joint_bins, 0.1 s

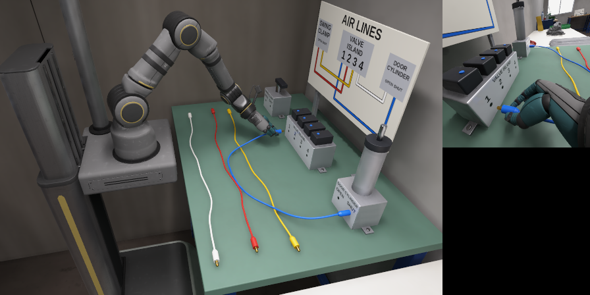R joints -15 37 8 112 86 -47 32, 556 53 44, 76 12 -64, 0 -98 -18, 4, tips 13 26 104, 13 49 105, 6 37 53. Torso joints 575. Base. Camera 154 -848 655, 17 80 -58, 98 -21 0

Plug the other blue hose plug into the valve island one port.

129 129 128 126 128 129 127 0 128 128 128 128 128 128 128 128 128 128 128 128 128
